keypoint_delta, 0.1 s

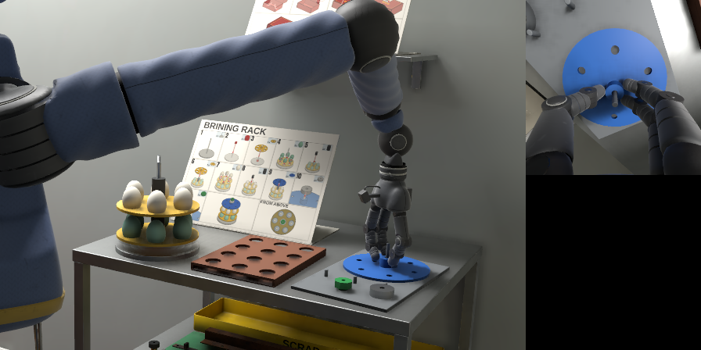R 303 516 1717, 0 100 0, -40 0 92, 28, tips 0 -26 177, 15 25 178, -15 24 178. Base. Camera 1358, 1 20 98, 100 -4 0

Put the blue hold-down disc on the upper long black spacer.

R499503499498499509504499493t500505500i500495500m500495500
